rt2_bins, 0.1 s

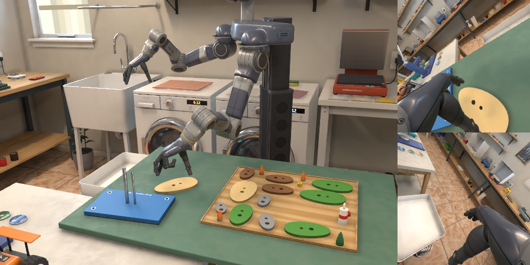R 541 -175 278, 0 0 -100, 100 0 0, 96, tips 15 -12 123, 21 106 124, 4 106 125, -13 107 122, -28 104 102. L 473 467 62, 3 4 -100, -95 30 -1, 96, tips 15 12 123, 24 -105 125, 6 -105 126, -10 -40 66, -21 -39 59. Base. Camera 640 1748 657, -19 -93 -33, -98 21 -3

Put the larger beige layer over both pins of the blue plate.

0 128 128 128 128 128 128 0 128 128 128 128 128 128 128 128 128 128 128 128 128 128 128 126 128 129 129 129 154 0 128 128 128 128 128 128 128 128 128 128 128 128 128 128 128 128 128 128
